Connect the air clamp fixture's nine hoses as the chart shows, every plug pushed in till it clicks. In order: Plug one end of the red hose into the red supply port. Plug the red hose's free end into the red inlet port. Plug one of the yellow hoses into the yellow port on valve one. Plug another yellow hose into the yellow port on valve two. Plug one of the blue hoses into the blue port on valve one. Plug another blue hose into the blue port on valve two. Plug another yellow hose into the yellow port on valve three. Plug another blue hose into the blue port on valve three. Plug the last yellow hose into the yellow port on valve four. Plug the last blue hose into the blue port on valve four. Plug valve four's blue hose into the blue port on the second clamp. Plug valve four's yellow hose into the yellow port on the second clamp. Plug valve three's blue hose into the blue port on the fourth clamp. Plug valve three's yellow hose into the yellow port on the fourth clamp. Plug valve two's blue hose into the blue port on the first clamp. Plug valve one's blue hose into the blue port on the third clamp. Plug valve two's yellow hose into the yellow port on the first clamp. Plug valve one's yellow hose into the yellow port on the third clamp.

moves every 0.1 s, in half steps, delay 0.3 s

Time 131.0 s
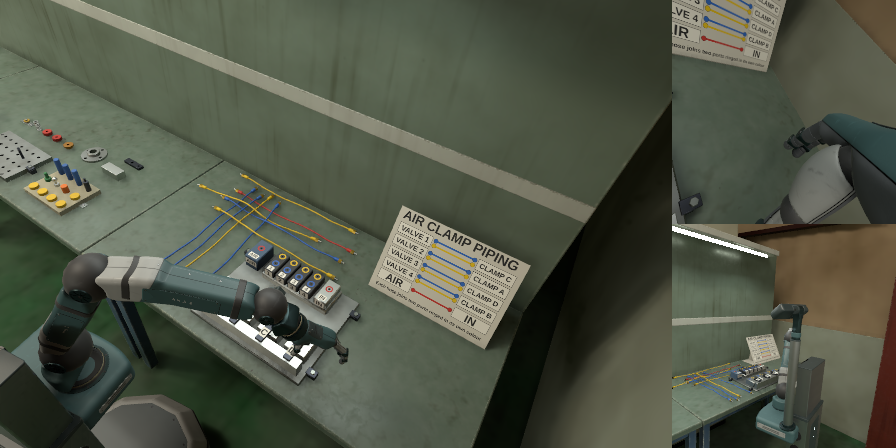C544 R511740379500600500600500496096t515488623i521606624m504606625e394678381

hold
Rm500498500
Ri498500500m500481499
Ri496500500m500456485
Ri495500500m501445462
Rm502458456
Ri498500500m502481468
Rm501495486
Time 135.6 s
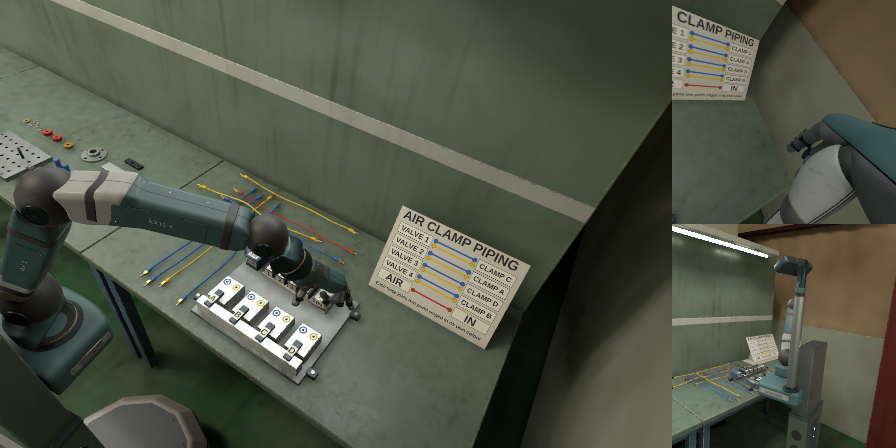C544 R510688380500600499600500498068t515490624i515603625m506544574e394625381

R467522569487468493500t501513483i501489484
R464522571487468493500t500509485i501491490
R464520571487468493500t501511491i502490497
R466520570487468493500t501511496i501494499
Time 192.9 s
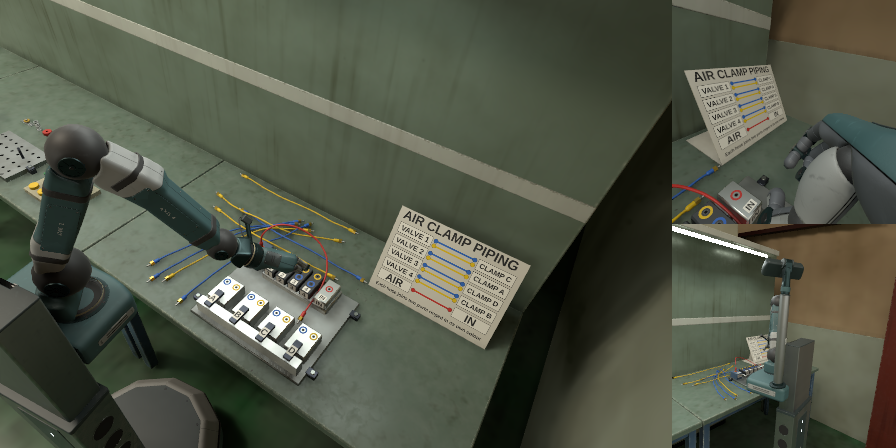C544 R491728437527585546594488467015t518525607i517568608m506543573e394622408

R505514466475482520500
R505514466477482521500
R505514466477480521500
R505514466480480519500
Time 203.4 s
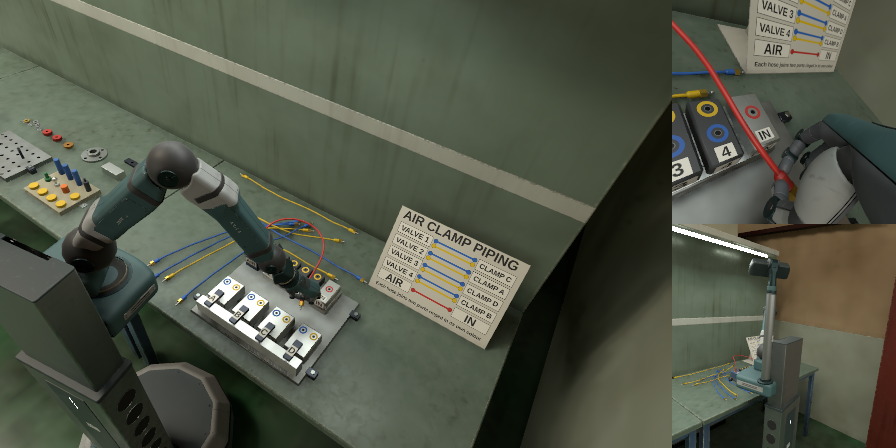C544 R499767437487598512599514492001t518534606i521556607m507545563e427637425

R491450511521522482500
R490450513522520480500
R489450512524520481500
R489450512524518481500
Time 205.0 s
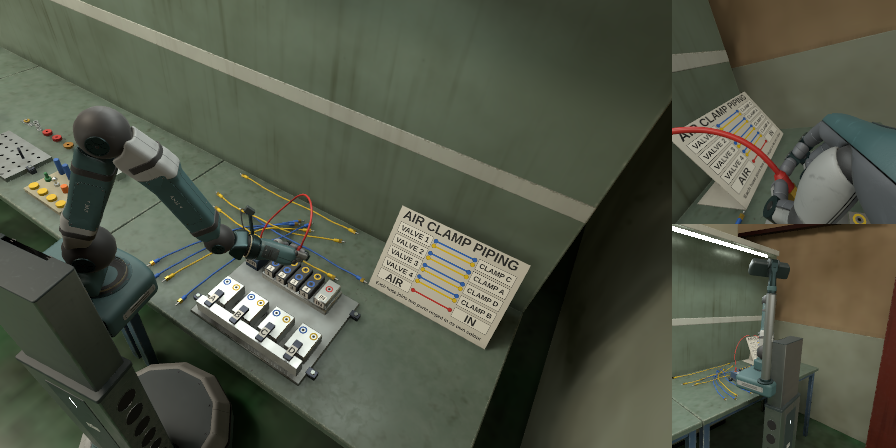C544 R497721447555555563578494437001t518534606i519556608m507545563e401621424

R562558512501500498500t503516491i503486492
R540568543502494497500t503517490i502484490
R521574557502490497500t504519489i501483488
R508574555501490498500t504521487i503481486
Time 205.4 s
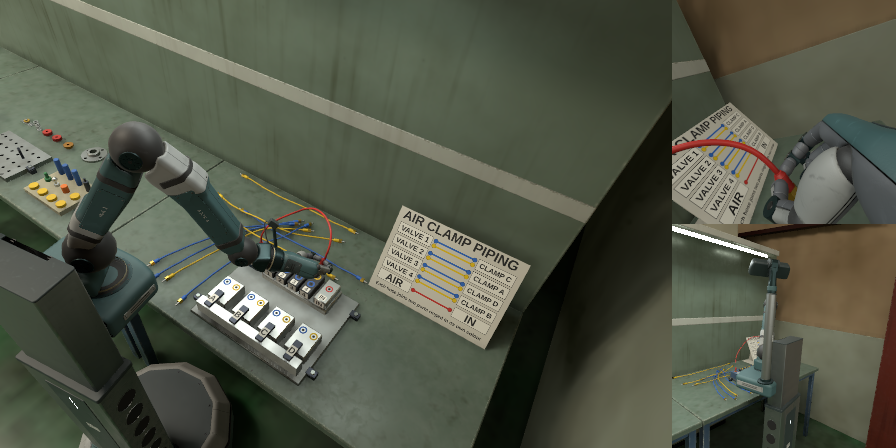C544 R515726440561550561573495431001t518534606i520556608m507545563e416629423

R503574543501492498500
R501574531
R499572518502498501500t503517490i503484489m500500499
R500568509t503513493i502488492m500501498
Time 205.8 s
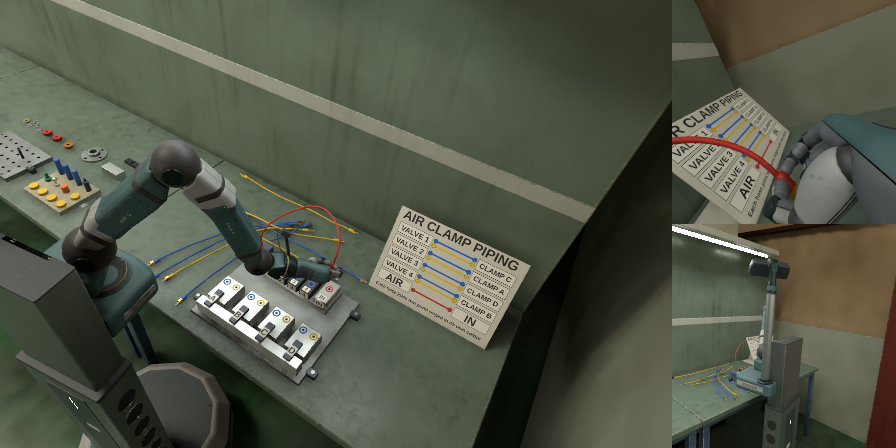C544 R521742451558548566577495436001t518535606i519556608m507545563e431641428

R498556503500500500500t502509496i501491495
R499542502m500500499
R498522499m500499501
hold
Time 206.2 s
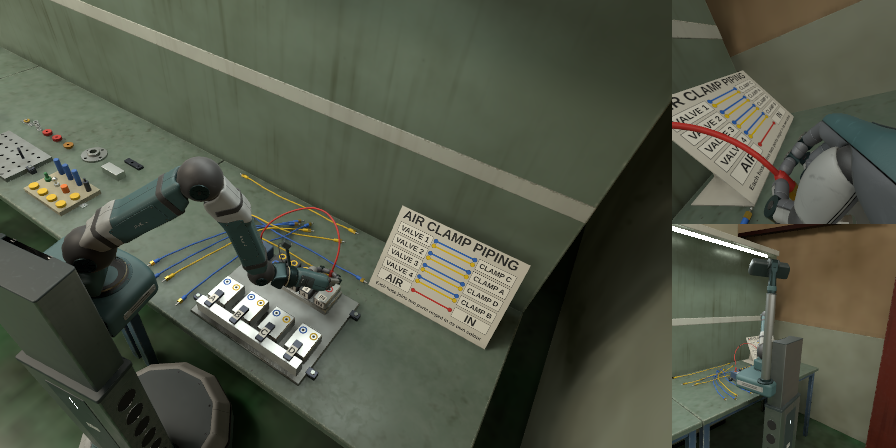C544 R521755456557547568578495438001t518535606i519556608m507545562e440653432

hold
R500500500
hold
hold
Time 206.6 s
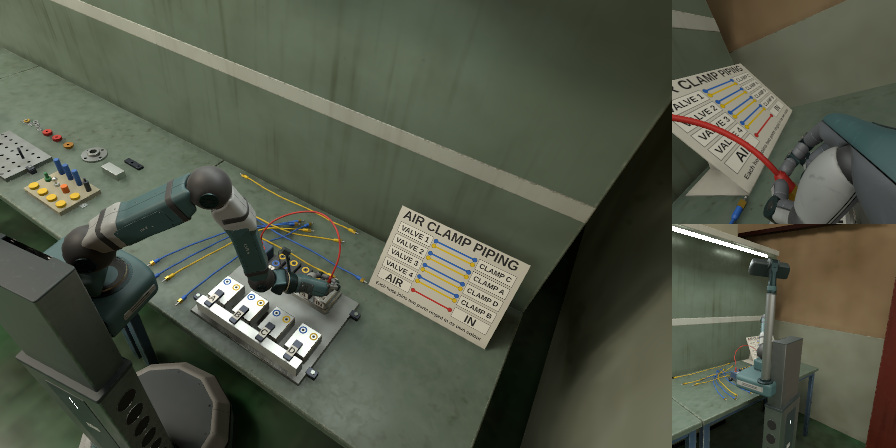C544 R521763456557547568578495438001t518534606i518556608m507545562e443658432

R502502501503500495500
R503506502509502489500
R505510503512502486500
R505512503513502485500
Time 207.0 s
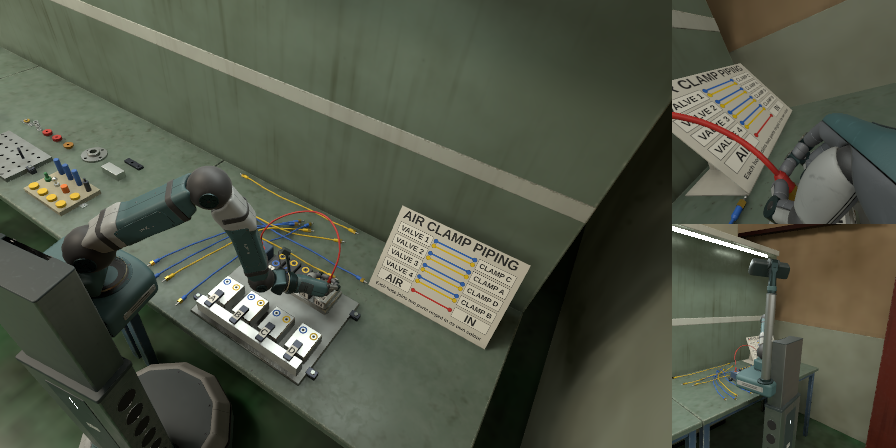C544 R521763456557547568578495438001t518534606i518556608m507545562e443658432

R503512502512502486500
R502510501511502488500
R502508501
R500508500502500497500
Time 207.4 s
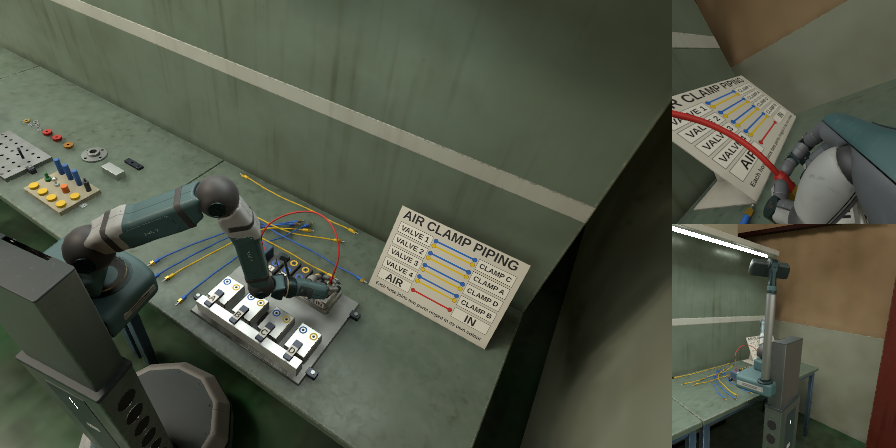C544 R522765457562535570577492436001t518534606i518556608m507545562e447665433

R500510500
R500508500
R500506500
Rt502512494i502489493
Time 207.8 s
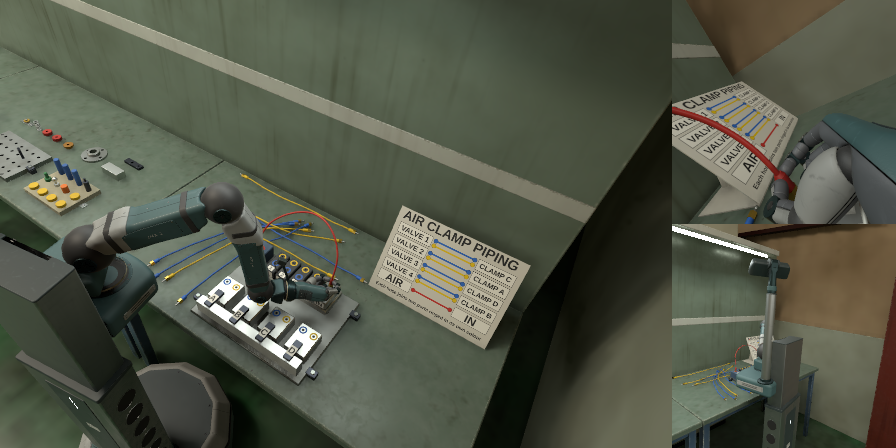C544 R523767457564529571576491435001t518534606i518556608m507545562e449670434

Rt502514493i503487492
Rt502516491i503485490
Rt502518490i503484489
Rt502520488i504482487
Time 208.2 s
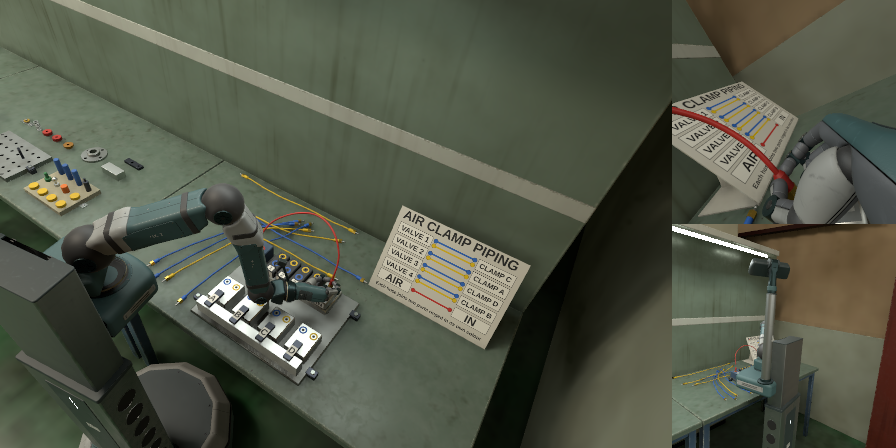C544 R523767457564529571576491435001t519534606i519556608m507545562e449671434

Rt502521487
Rt502517491i504484490
Rt501513493i502488492
R497504498498500503500t501510495i502490494
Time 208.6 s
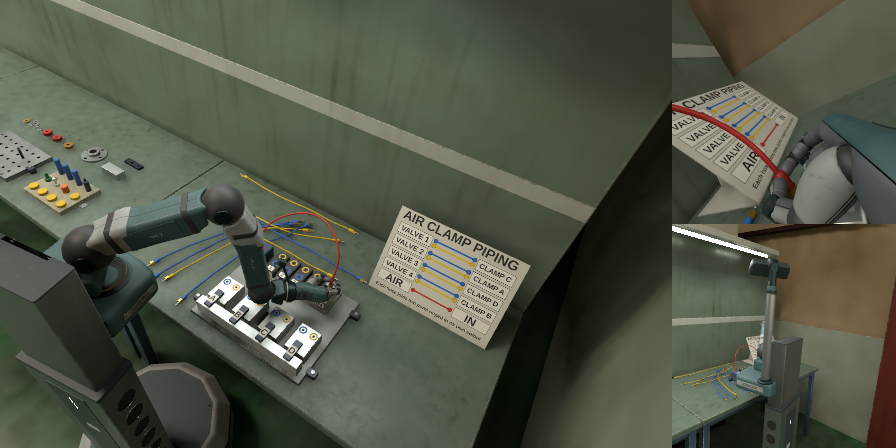C544 R523767457564529571576491435001t519535606i519556608m507545562e449671434

R494504494493500508500t500508496i501492495
R495504493491500509500t500507497
R494506494491500509500t500506497i501493496
R493506496494500506500t500505497i501494497
R495506497i501495497
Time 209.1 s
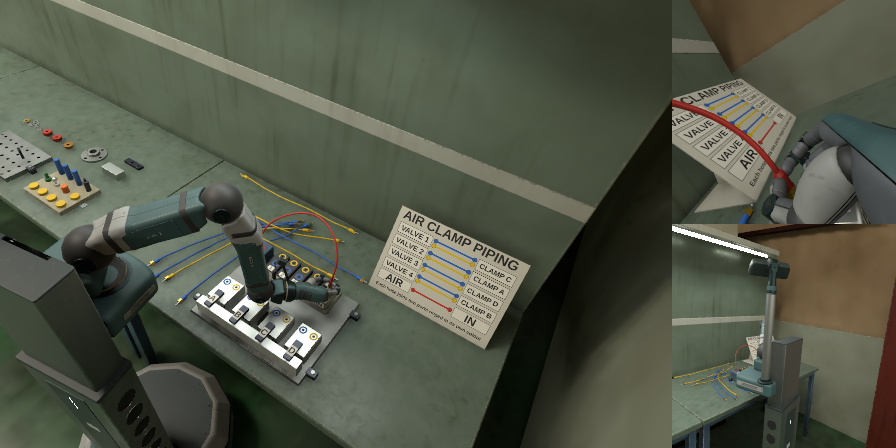C544 R522767456563533570576491436001t519535606i519556608m507545562e449670434

R498504499499500502500t499505498
Ri501495498
Rt499504498
R498504499t499506497i501494497m500500501
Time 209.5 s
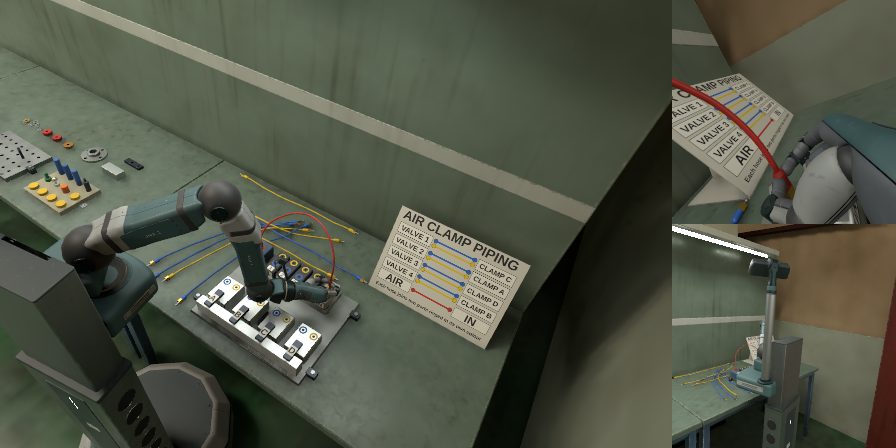C544 R521768455562537569577492436002t520534606i519557608m507545562e448668433

R498506499498500495500t500513494i503488493m500500503
R497510498498500487500t501520489i504482488m500500502
R498514499495500488500t501521488i505481487
R498518499493500492500t500521487m500500499
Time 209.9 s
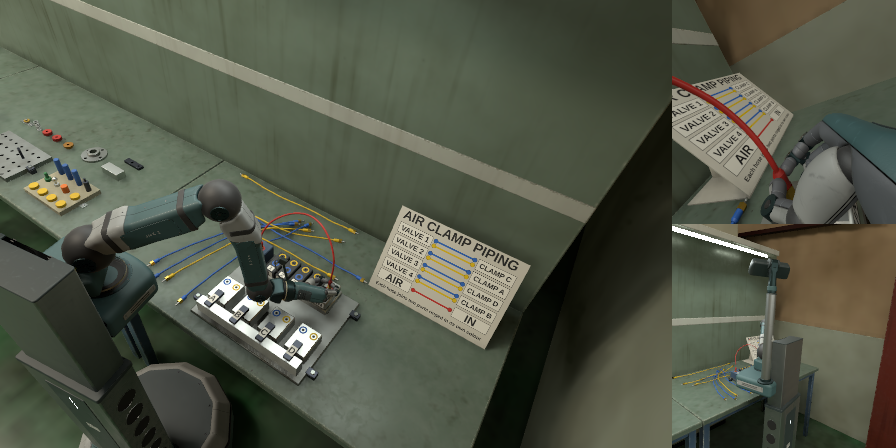C544 R521768455562537569577491436002t520534606i518557608m507545563e448668433

R498516499493498492500i505480486
R498518499493500492500
R498522499492500493500m500500499
R498526499495500497500
